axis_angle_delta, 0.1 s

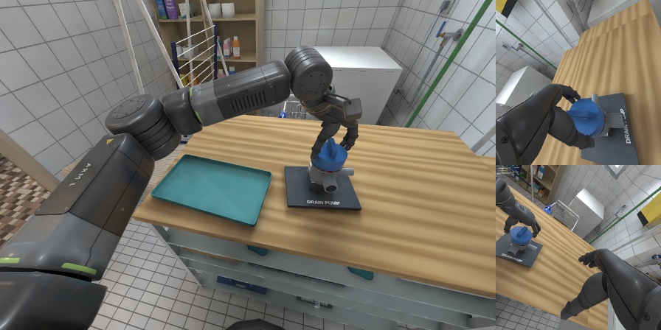R 413 -290 351, 0 0 -100, 100 0 0, 96, tips 15 -12 123, 21 106 124, 4 106 125, -13 107 122, -28 104 102. L 558 -61 156, 0 0 -100, -62 78 0, 83, tips 16 3 125, 24 -95 125, 6 -95 125, -10 -43 56, -22 -42 51. Base. Head 17 36. Camera 147 24 466, 68 24 -70, 29 -96 -4

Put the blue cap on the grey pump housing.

right position: 0.0 0.0 0.0
left position: 2.9 0.3 1.0; gripper: 9.6; thumb: 0.0 0.7 -0.1; index: 0.0 -0.9 0.0; middle: 0.0 -1.1 0.0; ring: 0.0 0.1 0.3; little: 0.0 0.1 0.3
base: 0.0 0.0 0.0
